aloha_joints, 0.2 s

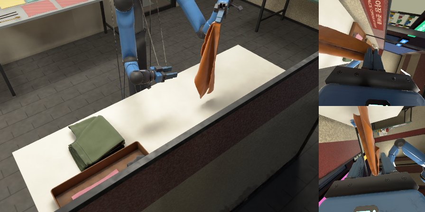R joints 32 7 108 87 -109 -66, 467 -207 329, 26 95 -18, -96 27 0, 52. L joints 2 39 124 63 -103 -107, 553 40 574, 38 -86 -34, 14 -32 94, 6. Torso joints 757. Base. Camera 1312 -1109 1246, -52 50 -69, 69 72 0
[0.039, 0.673, 2.158, 1.104, -1.793, -1.869, 0.06, 0.554, 0.128, 1.886, 1.525, -1.903, -1.159, 0.55, 0.757, 0.000, 0.000, 0.000]

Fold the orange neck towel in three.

[0.052, 0.690, 2.106, 1.205, -1.814, -1.916, 0.08, 0.555, 0.149, 1.865, 1.537, -1.928, -1.160, 0.55, 0.757, 0.000, 0.000, 0.000]
